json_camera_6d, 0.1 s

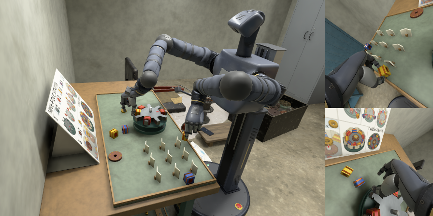R -164 16 1003, -8 86 50, -79 -36 49, 23, tips 15 20 124, 15 73 126, 6 43 73, -10 41 64, -22 40 58. L 116 117 946, -9 87 48, 26 -45 85, 15, tips 15 -26 124, 16 -67 125, 7 -44 68, -10 -40 60, -21 -39 55. Base. Camera 628, 9 -87 -48
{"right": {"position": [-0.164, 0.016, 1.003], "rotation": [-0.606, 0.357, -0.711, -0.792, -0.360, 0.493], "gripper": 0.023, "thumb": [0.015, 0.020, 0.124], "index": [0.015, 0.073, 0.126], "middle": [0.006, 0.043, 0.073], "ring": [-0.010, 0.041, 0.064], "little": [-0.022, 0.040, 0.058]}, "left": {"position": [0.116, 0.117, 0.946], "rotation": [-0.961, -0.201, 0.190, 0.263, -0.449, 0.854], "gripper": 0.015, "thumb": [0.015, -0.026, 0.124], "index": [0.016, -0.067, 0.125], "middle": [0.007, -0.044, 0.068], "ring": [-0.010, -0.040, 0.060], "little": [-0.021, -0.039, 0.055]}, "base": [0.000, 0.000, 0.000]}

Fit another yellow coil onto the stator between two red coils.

{"right": {"position": [-0.181, 0.032, 0.992], "rotation": [-0.251, 0.458, -0.853, -0.964, -0.197, 0.178], "gripper": 0.023, "thumb": [0.016, 0.020, 0.124], "index": [0.015, 0.072, 0.126], "middle": [0.006, 0.043, 0.074], "ring": [-0.010, 0.041, 0.065], "little": [-0.022, 0.040, 0.058]}, "left": {"position": [0.097, 0.096, 0.941], "rotation": [-0.916, -0.260, 0.304, 0.391, -0.418, 0.820], "gripper": 0.001, "thumb": [0.017, -0.044, 0.119], "index": [0.018, -0.047, 0.119], "middle": [0.007, -0.044, 0.065], "ring": [-0.010, -0.040, 0.059], "little": [-0.021, -0.039, 0.053]}, "base": [0.000, 0.000, 0.000]}
